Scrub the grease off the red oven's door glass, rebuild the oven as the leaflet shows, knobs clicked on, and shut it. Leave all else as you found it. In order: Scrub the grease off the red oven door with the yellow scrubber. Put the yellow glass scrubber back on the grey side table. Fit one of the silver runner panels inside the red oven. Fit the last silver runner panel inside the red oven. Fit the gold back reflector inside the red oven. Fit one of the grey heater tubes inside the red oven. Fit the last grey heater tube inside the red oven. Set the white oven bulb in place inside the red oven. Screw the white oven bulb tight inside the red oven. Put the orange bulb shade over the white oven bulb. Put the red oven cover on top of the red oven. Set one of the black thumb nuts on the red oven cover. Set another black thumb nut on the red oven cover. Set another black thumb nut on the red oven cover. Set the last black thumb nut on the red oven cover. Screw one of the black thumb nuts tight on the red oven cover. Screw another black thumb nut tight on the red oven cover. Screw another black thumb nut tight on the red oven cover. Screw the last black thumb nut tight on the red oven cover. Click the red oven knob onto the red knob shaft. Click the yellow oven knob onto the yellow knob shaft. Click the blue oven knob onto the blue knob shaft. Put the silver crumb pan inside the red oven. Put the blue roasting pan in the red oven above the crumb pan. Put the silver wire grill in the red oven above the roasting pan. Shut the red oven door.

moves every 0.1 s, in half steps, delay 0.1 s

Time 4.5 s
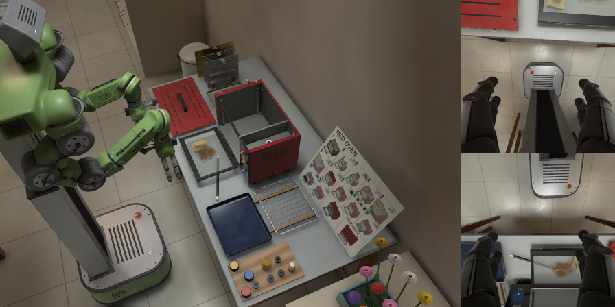C551 R427816494500600500460500592126t518426647i518574647m482574647r482426647e365781458 L395814543500600500539500408126t518574647i518426647m482426647r482574647e323779551

hold
R498494500 L498496500
R498484500e500484500 L498484500e500484500
R500470500e500470500 L500468500e500470500
R500456498e500458500 L500456498e502458500
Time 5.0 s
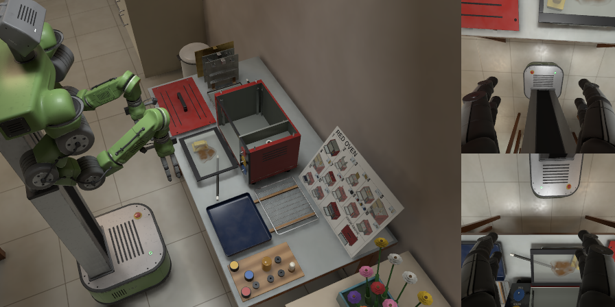C551 R427814494500600500460500592126t518426647i518574647m482574647r482426647e365780458 L395812543500600500539500408126t518574647i518426647m482426647r482574647e323778551

R498446498e500450500 L498446498e500456500
R498446500e500450500 L498448498e500454500
R498452500e500452500 L498452500e500456500
R498454500e500454500 L498454500e500456500
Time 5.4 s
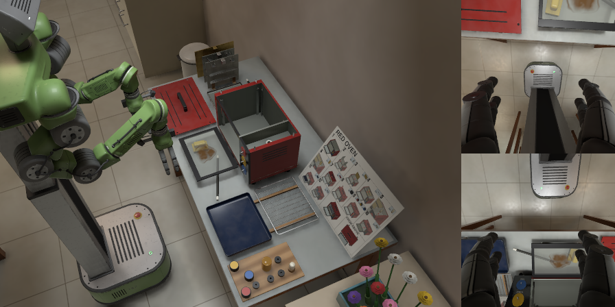C551 R427803494500600500460500592126t518426647i518574647m482574647r482426647e365769458 L395801543500600500539500408126t518574647i518426647m482426647r482574647e324768551

R500454500e500454500 L500454500e500456500
R500456500e500456500 L500456500e500456500
R498456498e500456500 L500454500e500458500
R498456498e500456500 L498454500e500456500
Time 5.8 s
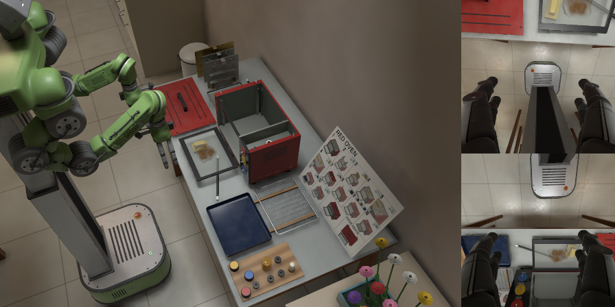C551 R427793494500600500460500592126t518426647i518574647m482574647r482426647e365759458 L395791543500600500539500408126t518574647i518426647m482426647r482574647e324758551

R498462500e500462500 L498462498e498458500
R500476500e500474500 L498476498e498472500
hold
hold
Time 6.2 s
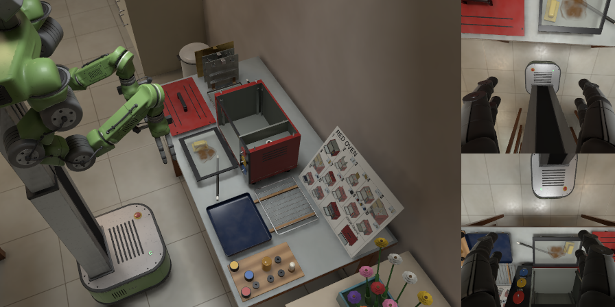C551 R427787494500600500460500592126t518426647i518574647m482574647r482426647e365752458 L395785543500600500539500408126t518574647i518426647m482426647r482574647e324750551

R498498500
hold
hold
R491510508498486492500t500504500i500496500m500496500r500504500 L496504511499486496500t500496500i500504500m500504500r500496500
R485522515495470485500t500509500i500491500m500491500r500509500 L494512524497468493500t500490500i500510500m500510500r500490500
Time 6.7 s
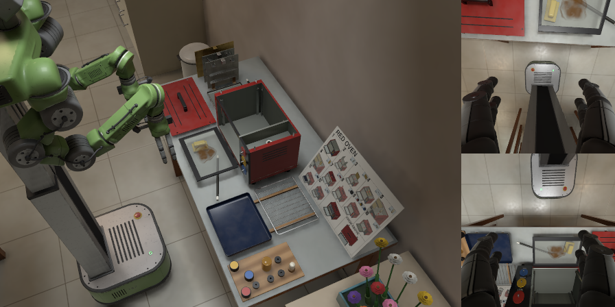C551 R427787494500600500460500592126t518426647i518574647m482574647r482426647e365751458 L395785543500600500539500408126t518574647i518426647m482426647r482574647e324750551

R477538527491450475500t500512500i500489500m500489500r500511500 L491520538493448487500t500488500i500512500m500512500r500488500
R468552537488432468500t500510500i500489500m500489500r500511500 L490526551493430483500t500490500i500511500m500511500r500489500
R462562544484420462500t500507500i500489500m500489500r500511500 L489532559492416481500t500493500i500511500m500511500r500489500
R460566545484416460500t500505500i500489500m500489500r500511500 L488536563490410482500t500495500i500511500m500511500r500489500
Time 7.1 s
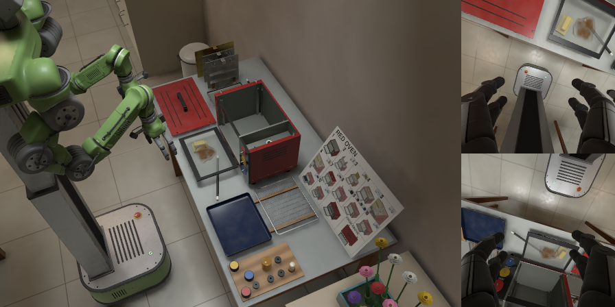C551 R423795499517598496433515572107t518439647i518562647m482562647r482438647e360762453 L394789551509600497569491428106t518561647i518439647m482439647r482561647e319760550

R460568545486412458500t500505500i500489500m500489500r500511500 L486538566488408482500t500495500i500511500m500511500r500489500
R462568544486412458500t500506500i500489500m500489500r500511500e503512412 L488538563487408484500t500494500i500511500m500511500r500489500e460524471
R463568542486416460500t500507500i500489500m500489500r500511500 L488540563487406486500t500493500i500511500m500511500r500489500
R465564538487422464500t500508500i500489500m500489500r500511500 L488540563486406489500t500492500i500511500m500511500r500489500
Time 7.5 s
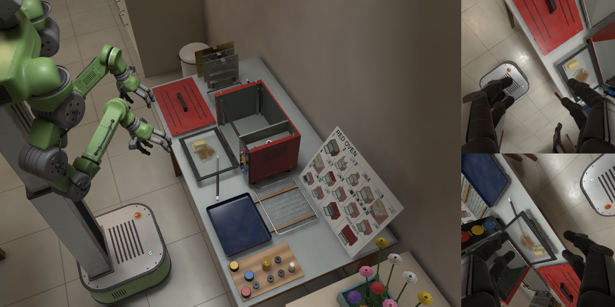C551 R416809510547588505413546516087t518446647i518548647m482548647r482452647e358769437 L392796565524597500596476488086t518554647i518452647m482452647r482548647e313772546

R473550528491438473500t500509500i500489500m500489500r500511500 L488540565484406489500t500491500i500512500m500512500r500488500
R483534518494458481500t500509500i500488500m500488500r500512500 L488540565480406490500t500491500i500512500m500512500r500488500
R492520510498476488500t500509500i500488500m500488500r500512500 L491538567480406490500t500491500i500505500m500505500r500495500
R495510505499488494500t500509500i500488500m500488500r500512500 L491538567478408492500t500490500i500505500m500505500r500495500
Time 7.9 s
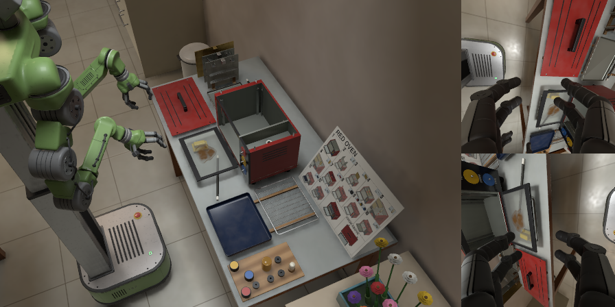C551 R410819517558578523426563474062t518456647i518535647m482535647r482465647e363769427 L390805579531595506578471555061t518543647i518466647m482466647r482534647e310776540

Rt500512499i500494499m500494499r500506499 L490538565476408492500t500488500
R500502500500498500500t500512499i500495499m500495499r500505499 L488538565474408493500t500491498i500516496m500516496r500484496
Rt500506500 L490534563472412493500t500498500i500502500m500501500r500498500
Rt500508498i500484496m500484496r500516496 L491530559474422493500t500496499i500504499m500504499r500496499
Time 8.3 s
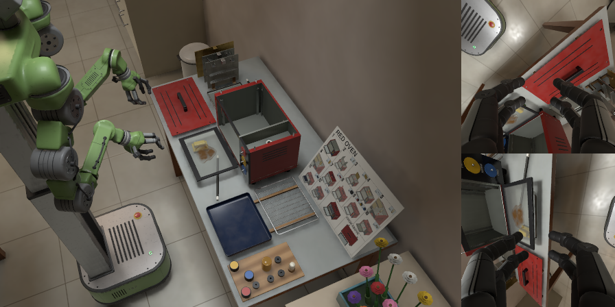C551 R410820518559576526430564470038t518470646i518524646m482525646r482475646e364769425 L389813593531595510523483596041t518530647i518473646m482473646r482527646e316779539

Rt500501500i500499500m500499500r500501500 L494524544481440496500t500500501i500494501m500494501r500506501
Rt500503500i500497500m500497500r500503500 L496516529487460498500
Ri500507502m500507502r500493502 L497508517494476499500i500496501r500504501
Rt500502501 L497502507496488499500
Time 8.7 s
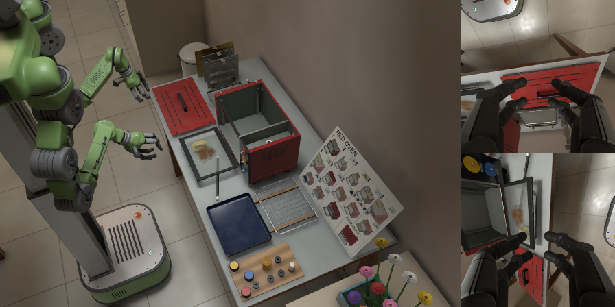C551 R410820518559577526430564470028t518475646i518518646m482518646r482482645e363769425 L388818603530595509478498597040t518529647i518473646m482473646r482527646e321781542

L498500502
L498500500500498500500
hold
hold
